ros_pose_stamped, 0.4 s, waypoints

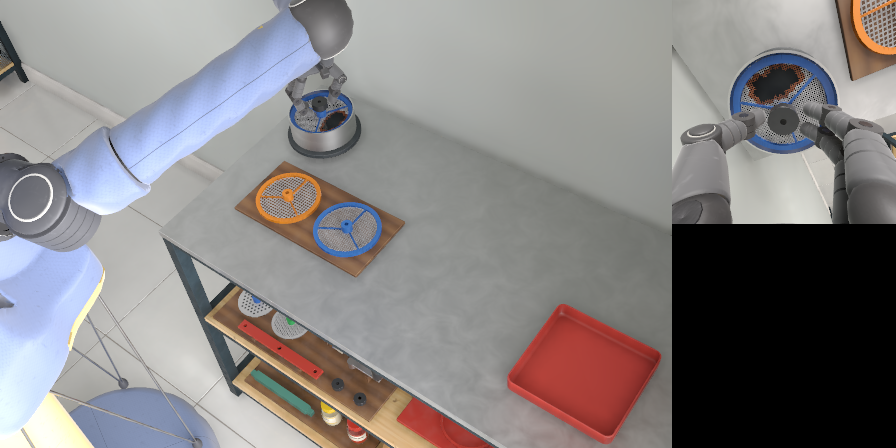R 809 -404 110, 1 0 -100, -70 71 0, 47, tips 0 -36 176, 15 34 178, -15 34 178. Base. Camera -594 -1149 1458, 58 31 -75, 35 -93 -12
pose: {position: {x: 0.8092, y: -0.4037, z: 0.1101}, orientation: {x: -0.381, y: 0.925, z: -0.002, w: 0.002}}
gripper: {position: 0.0473}
thumb: {thumb_x: 0.0000, thumb_y: -0.0359, thumb_z: 0.1762}
index: {index_x: 0.0152, index_y: 0.0341, index_z: 0.1780}
middle: {middle_x: -0.0152, middle_y: 0.0337, middle_z: 0.1776}
base: {forward: 0.0000, left: 0.0000, turn_left: 0.000}

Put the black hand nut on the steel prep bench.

pose: {position: {x: 0.8100, y: -0.4037, z: 0.1096}, orientation: {x: -0.004, y: 1.000, z: 0.001, w: 0.005}}
gripper: {position: 0.0475}
thumb: {thumb_x: 0.0000, thumb_y: -0.0359, thumb_z: 0.1761}
index: {index_x: 0.0152, index_y: 0.0344, index_z: 0.1779}
middle: {middle_x: -0.0152, middle_y: 0.0334, middle_z: 0.1775}
base: {forward: 0.0001, left: 0.0000, turn_left: 0.000}
